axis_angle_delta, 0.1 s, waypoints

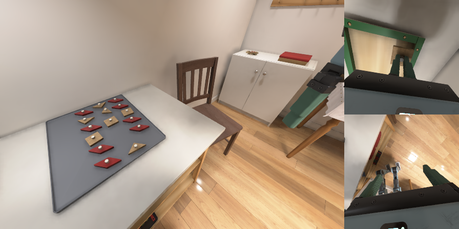R 385 -276 276, 0 0 -100, 0 -100 0, 110. L 284 783 67, 1 0 -100, 67 74 0, 11. Base. Head 0 41. Camera 233 1 420, 75 1 -66, 1 -100 0

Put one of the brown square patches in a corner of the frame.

right position: -0.1 0.0 0.0
left position: -0.3 0.6 -0.4; rotation: 0.78 -0.20 0.59 0.3; gripper: 0.0
base: 0.0 0.0 0.0
